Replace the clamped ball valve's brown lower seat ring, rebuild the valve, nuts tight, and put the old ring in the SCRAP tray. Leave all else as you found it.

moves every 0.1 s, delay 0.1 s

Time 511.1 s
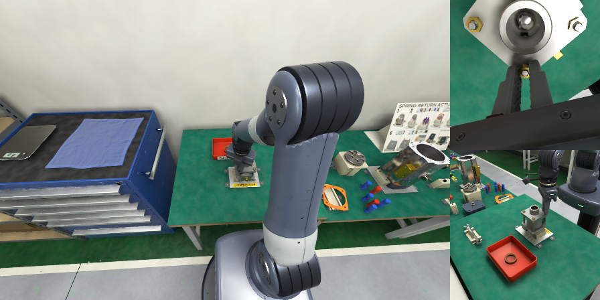C550 R514658351500600499586500449012e527535298 E497550

R501500500500555500500
R501500500500556500500
R501500500500556500500
R501500500500555500500
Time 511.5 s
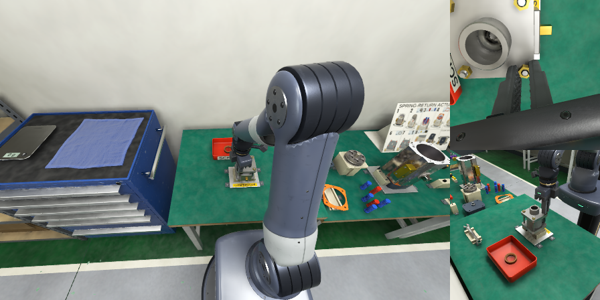C550 R514658351500600499520500402012e527535298 E497550

R501500500501555500500
R501500500501556500500
R501500500500554500500
R501500500500548500500
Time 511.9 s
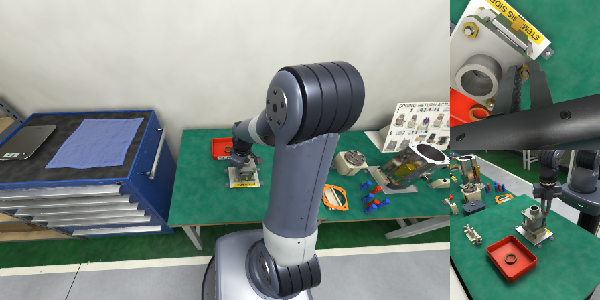C550 R514658351500600500441500419012e527535298 E497550

R501500500500540500510
R501500500500524500507
hold
hold
